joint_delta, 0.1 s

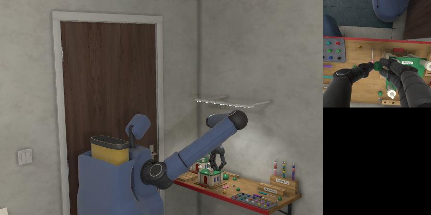R joints 136 35 -122 113 -73 32 75, 689 -197 161, 0 0 -100, 6 100 0, 12, tips 0 -19 176, 15 15 177, -15 17 177. Torso joints 463. Base. Camera -1580 -1869 1049, 71 69 -16, 70 -72 -1

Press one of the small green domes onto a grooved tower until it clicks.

R499467519486497520522488t500521490i500485494m500483493 T499 B500500500
